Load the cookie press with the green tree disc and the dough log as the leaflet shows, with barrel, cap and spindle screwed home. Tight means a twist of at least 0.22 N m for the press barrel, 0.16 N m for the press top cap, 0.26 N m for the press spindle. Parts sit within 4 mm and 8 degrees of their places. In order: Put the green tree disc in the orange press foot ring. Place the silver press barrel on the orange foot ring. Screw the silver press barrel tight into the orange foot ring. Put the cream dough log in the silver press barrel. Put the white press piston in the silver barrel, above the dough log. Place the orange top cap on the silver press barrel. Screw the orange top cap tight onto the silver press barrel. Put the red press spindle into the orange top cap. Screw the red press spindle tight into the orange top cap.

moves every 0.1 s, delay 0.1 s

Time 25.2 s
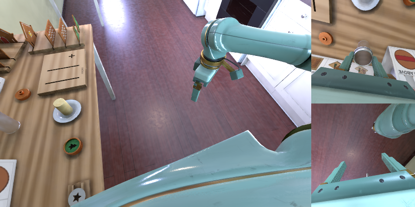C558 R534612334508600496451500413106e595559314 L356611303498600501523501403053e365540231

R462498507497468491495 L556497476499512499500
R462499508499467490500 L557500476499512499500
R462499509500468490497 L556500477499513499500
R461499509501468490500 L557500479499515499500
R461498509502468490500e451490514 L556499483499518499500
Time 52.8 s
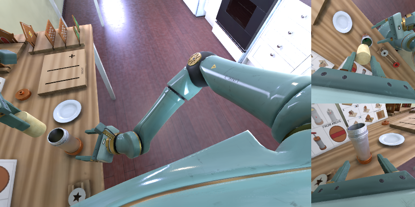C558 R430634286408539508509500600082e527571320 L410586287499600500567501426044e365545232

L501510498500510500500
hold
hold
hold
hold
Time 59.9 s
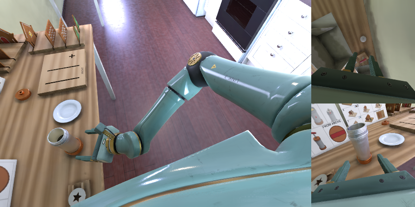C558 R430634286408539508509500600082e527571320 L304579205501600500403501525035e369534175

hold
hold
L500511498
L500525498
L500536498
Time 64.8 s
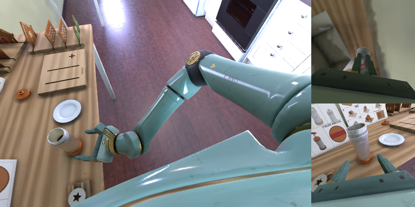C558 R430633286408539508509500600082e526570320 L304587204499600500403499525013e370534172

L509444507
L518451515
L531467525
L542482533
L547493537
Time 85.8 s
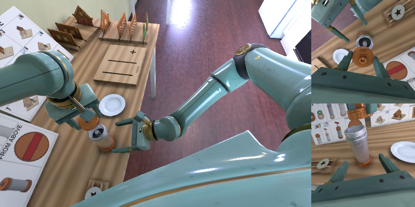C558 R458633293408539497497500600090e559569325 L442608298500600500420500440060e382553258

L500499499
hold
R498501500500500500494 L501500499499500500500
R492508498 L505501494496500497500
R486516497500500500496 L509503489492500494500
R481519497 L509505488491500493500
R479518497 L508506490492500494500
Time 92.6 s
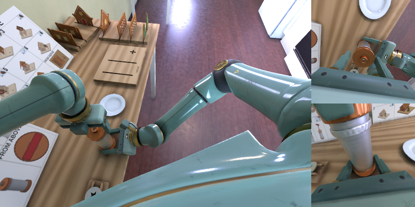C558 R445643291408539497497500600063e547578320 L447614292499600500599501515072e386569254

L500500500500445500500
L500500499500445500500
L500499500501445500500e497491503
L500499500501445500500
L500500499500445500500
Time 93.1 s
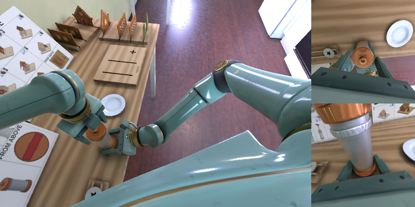C558 R445643291408539497497500600063e547578320 L447614292499600501527499596072e384562256

L500499499500446500500
L500499500500446500500e499491503
L501499500500445500500
L501500499500445499500
L500500500500446500500
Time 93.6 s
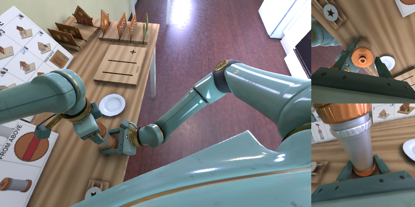C558 R445644291408539497496500600063e547578320 L447614292500600501431499573072e383556258

L500500500500448500500e499493502
L500499500500457500500
L500500499500472500480
L500500499500495500500
L500500499500517500500
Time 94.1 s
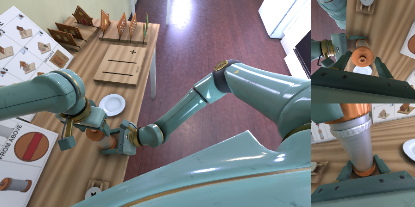C558 R445643291408539497497500600063e547578320 L447614292500600500402500520060e383553259

L500500500500537500500
L500500500500550500500e501511497
L500500499500554500500
L500500499500555500490
L500500500500555500500
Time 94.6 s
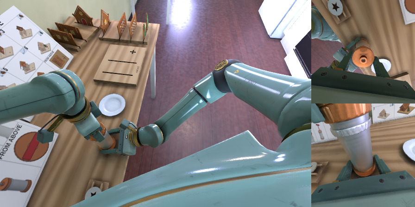C558 R445643291408539497497500600063e547578320 L447614292500600501443499582060e383557258

L500500500500555501500e503512497
L500500499500555501500
L500500499499555501500
L500500499499554501500
L500500499499555501500e504512497
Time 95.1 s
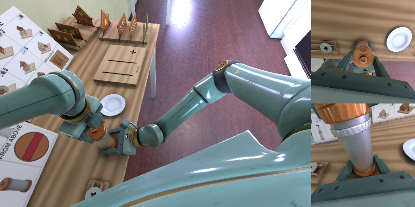C558 R445643291408539497497501600063e547578320 L447614292500600501542499591060e384563256

L499500499499555501500
L499500500499555501500
L499500500499555501500
L500500500499555502500e505511499
L499500500500555502500
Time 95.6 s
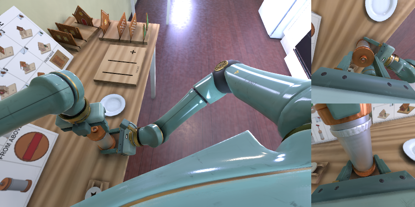C558 R445644291408539497497501600063e547578320 L447615292501600500599499511060e385569254

L499500500500555501500
L499500500501555501500
L500500500501555501500e507513496
L500500500501555501500
L500500500501552501500
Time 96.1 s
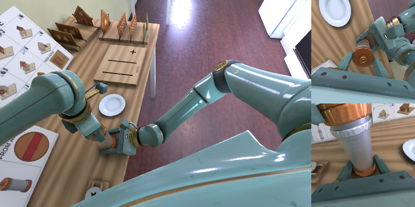C558 R445644291408539497497500600063e547578320 L447615292500600500551500414060e389577251

L500500500501542501500e506511497
L500500500501530500500
L500500500501516500500
hold
hold
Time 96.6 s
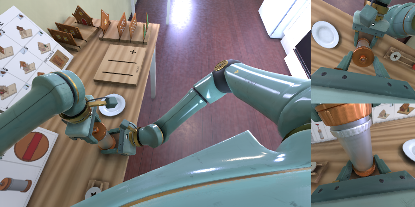C558 R445644291408539497497500600063e547578320 L447615292500600500506500400060e391580250

L500499500501489500514
L500499500501477500512
L500499500501462500500
L501499500500451500500e495489504
L500499500500446500500
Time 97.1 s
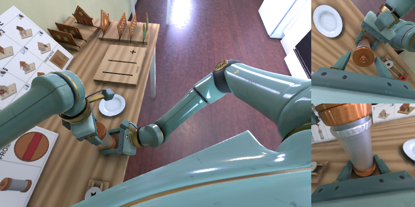C558 R445643291408539497497500600063e547578320 L447614292500600501547501412072e389577251

L500500499500445500500
L500500499500445500500e495489504
L500499500501445500500
L500499500501446500500
L501499499500446500500e497490504
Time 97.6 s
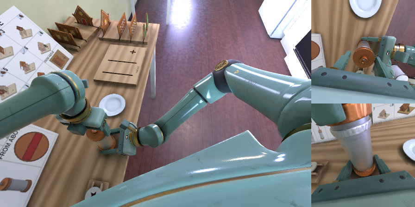C558 R445643291408539497496500600063e547578320 L447615292500600501600500495072e386570253

L501499499500445500500
L500499500500445500500
L500500500500445500500
L500500500500445500500e498492502
L500499499500446500500
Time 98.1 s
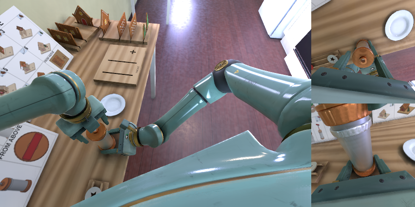C558 R445643291408539497496500600063e547578320 L447615292499600501556500583072e384564256

L500499499500445500500
L500500500500445500500
L500500500500445500500e498492503
L500499500500445500500
L500499499500445500500
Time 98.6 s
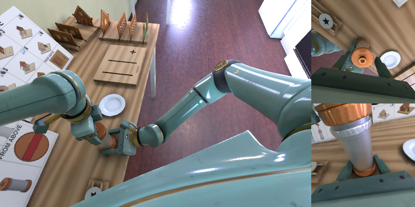C558 R445643291408539497497500600063e547578320 L447615292499600500457500590072e383559257

L500499500501446500500
L501500500501448500500e498493501
L500500499500458500500
L500500499500472499480
L500500500500495500500
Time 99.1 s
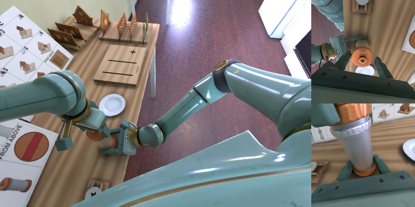C558 R445644291408539497496500600063e547578320 L447615292499600501402499522072e383554259

L500500500500517500500
L500500500500535500500
L500500499500547500500e501510497
L500500499500552501500
L500500499500553501490
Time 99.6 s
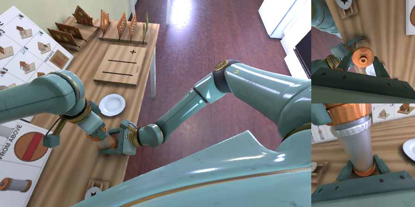C558 R445643291408539497497500600063e547578320 L447615292500600501426500567059e383556258

L500500500499553501500e503510498
L500500500499553501500
L500500500500553501500
L500500499500552501500
L500500499500553501500e502511497
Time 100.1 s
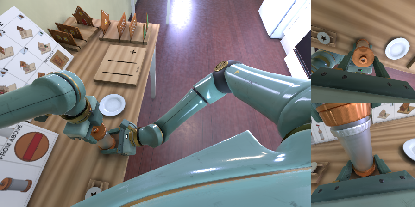C558 R445644291408539497497501600063e547578320 L447615292500600501516499599059e384561256

L500500500499553501500
L499500500499552501500
L499500499499550501500
L499500499500538501500
L499500499500525501500e503507499
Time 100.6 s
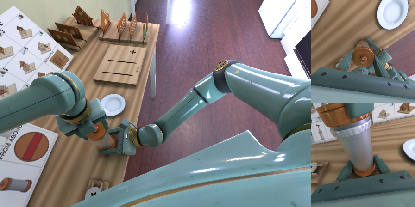C558 R445644291408539497497501600063e547578320 L447615292501600501590499544059e385566254

L499500500499520501500
L499500500499519502500
L499500500500519502500
L499500499500518502500
L499500499500514502500
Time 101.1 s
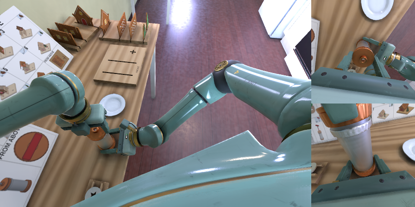C558 R445643291408539497497500600063e547578320 L447615292501600501600499509059e386569253

L499500500500509502500
L499500500499507502500
R500500499500499500500 L500500499500498500500
hold
hold
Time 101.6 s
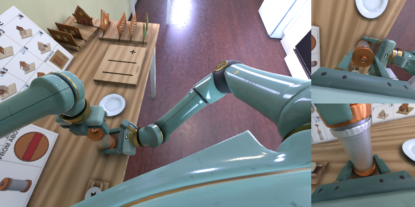C558 R445643291408539497497500600063e547578320 L447615292501600501600499501059e386570253

hold
L501499500
L501499500500502500500
L500499500500506500500
L500499500500508500500
L501499500500507500500
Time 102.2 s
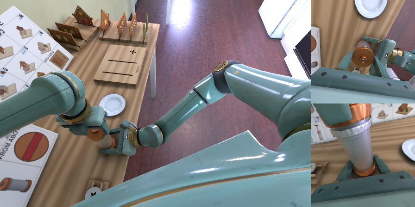C558 R445643291408539499499500600063e547578320 L447615292501600501600499497059e386570253

L501499499500506500500
R501499499500498500500
hold
R500499499 L500499500500503500500
hold
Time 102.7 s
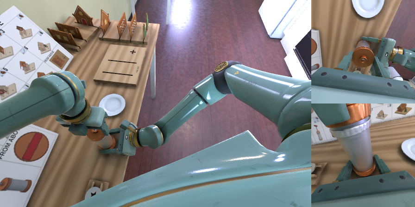C558 R445643291408539499499500600063e547579319 L447615292501600501600499492059e386570253

hold
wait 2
R500499499500498500519 L500499499500502500518
hold
L500500500500501501500
R502499499 L500498500
